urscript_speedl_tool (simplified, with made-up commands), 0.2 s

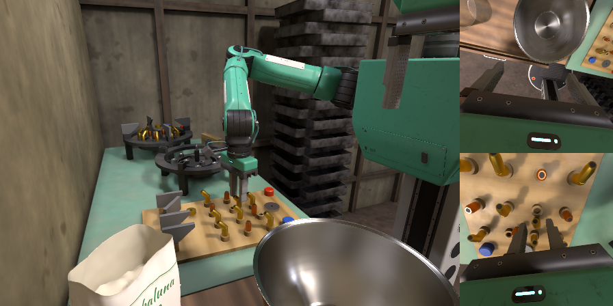R 22 356 679, 0 100 0, -57 0 82, 33. L 228 43 281, 0 100 0, -40 0 92, 110. Base. Camera 420, 0 32 95, 100 0 0

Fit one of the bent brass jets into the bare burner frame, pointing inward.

right: speedl(in_tool([0.003, -0.001, 0.066, 0.00, 0.00, 0.00]), a=5)
right: rq_move(177)
left: speedl(in_tool([0.000, 0.000, 0.000, 0.00, 0.00, 0.00]), a=5)
left: rq_move(0)
set_base([0.000, 0.000, 0.00])
